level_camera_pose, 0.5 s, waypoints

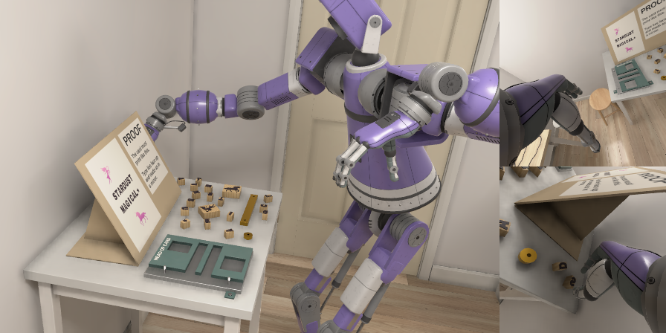R -333 697 1530, -36 93 11, -28 0 -96, 20, tips 15 22 124, 15 71 125, 6 44 74, -10 40 66. L 259 384 864, 0 100 0, 98 0 20, 96, tips 15 12 123, 21 -106 124, 4 -106 125, -13 -107 122. Base. Camera 747, 3 40 91, 100 -8 0
R417674633464593511472500404020t500500500i500500500m500500500r500500500 L565596466500600500598500520096t500500500i500500500m500500500r500500500 B500500500

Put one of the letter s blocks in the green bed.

R417681633464593511471500404013t500504500i500497500m500499500
